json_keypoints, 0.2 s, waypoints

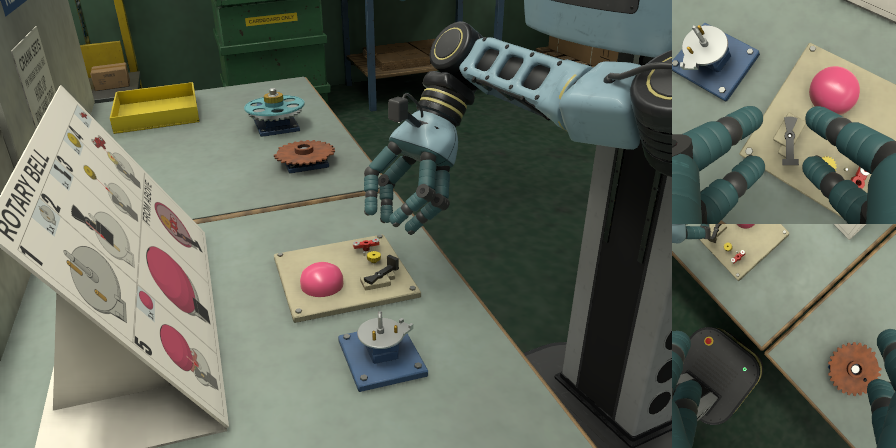R 359 -218 336, 34 27 -90, 62 -79 0, 112, tips 19 -66 131, 19 66 131, -19 66 131, -19 -66 131. L 464 83 106, 60 22 -77, 35 -94 0, 25, tips 19 21 131, 19 -21 131, -19 -21 131, -19 21 131. Base. Camera 782 702 480, -31 -82 -48, -92 39 -6
{"right": {"points": [317.7, -250.7, 444.3, 317.9, -166.7, 336.3, 399.3, -270.1, 336.2], "thumb": [18.6, -65.9, 131.2], "index": [18.6, 65.7, 131.2], "middle": [-18.6, 65.7, 131.2], "ring": [-18.6, -65.7, 131.2]}, "left": {"points": [392.2, 56.9, 198.4, 472.0, 62.1, 106.1, 456.1, 104.7, 106.0], "thumb": [18.6, 20.8, 131.3], "index": [18.6, -20.8, 130.9], "middle": [-18.6, -20.8, 130.9], "ring": [-18.6, 20.7, 130.9]}, "base": [0.0, 0.0, 0.000]}

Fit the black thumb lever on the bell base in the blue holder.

{"right": {"points": [317.6, -250.4, 444.4, 317.8, -166.6, 336.2, 399.3, -270.0, 336.3]}, "left": {"points": [393.8, 56.4, 190.3, 471.8, 66.4, 98.0, 459.5, 99.4, 97.8], "thumb": [18.6, 17.4, 130.3], "index": [18.6, -16.3, 129.9], "middle": [-18.6, -16.3, 129.9], "ring": [-18.6, 16.2, 129.9]}}
